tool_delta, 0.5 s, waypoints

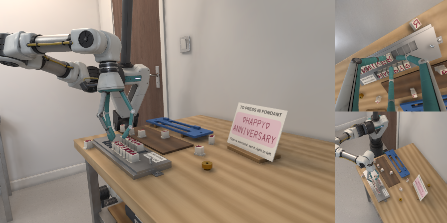R -176 211 727, 5 99 -11, 41 8 91, 35, tips 0 -24 199, 20 12 199, -20 13 200. Camera 268, -1 19 98, 100 4 0

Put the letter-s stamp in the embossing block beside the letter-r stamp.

R335611483492506458501t500500500i500500500m500500500
